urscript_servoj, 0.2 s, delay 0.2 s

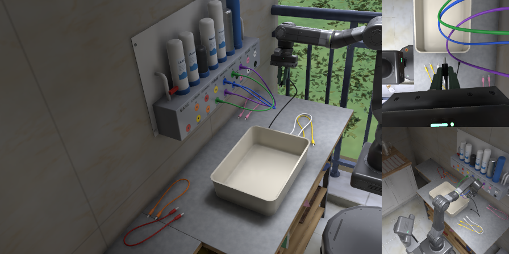R joints -3 22 65 18 94 -90, 532 33 1142, -3 31 -95, 100 7 -1, 12. Torso joints 403. Base. Camera -15 1428 1992, 51 -64 -58, -83 -54 -13
servoj([-0.0524, 0.3770, 1.1292, 0.3194, 1.6467, -1.5643])
rq_move(226)
set_torso([0.403])
set_base([0.000, 0.000, 0.0000])

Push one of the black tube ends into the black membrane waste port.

servoj([-0.1349, 0.3364, 1.0417, 0.2710, 1.5177, -1.0881])
rq_move(255)
